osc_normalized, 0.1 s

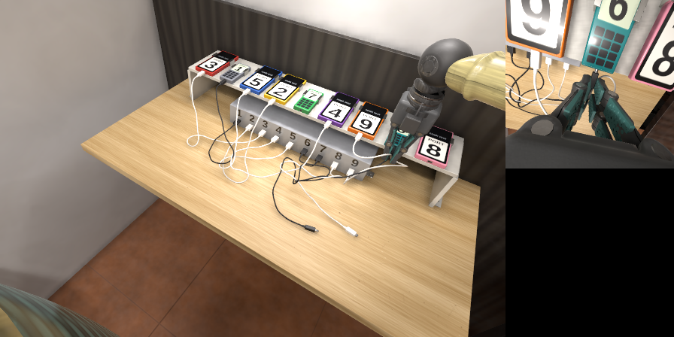R 711 -459 958, 0 0 -100, -38 -92 0, 9. Camera 145 -172 1427, 68 7 -73, 16 -98 6

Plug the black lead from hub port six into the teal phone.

[0.017, -0.007, 0.001, 0.000, 0.000, 0.000, 0.92]
